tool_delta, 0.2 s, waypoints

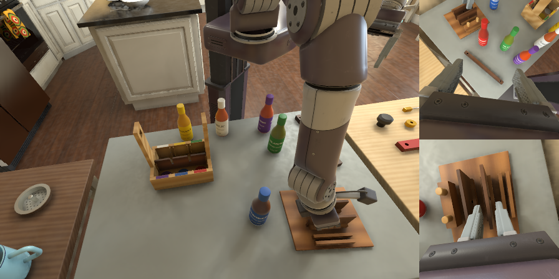R 258 546 194, 42 91 2, 4 0 -100, 26. L 403 314 562, -43 77 -47, -74 0 67, 94. Base. Camera 614, -5 75 66, 100 7 0

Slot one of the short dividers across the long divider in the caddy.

R498499505500500500500 L500500500500500500500 B500500500
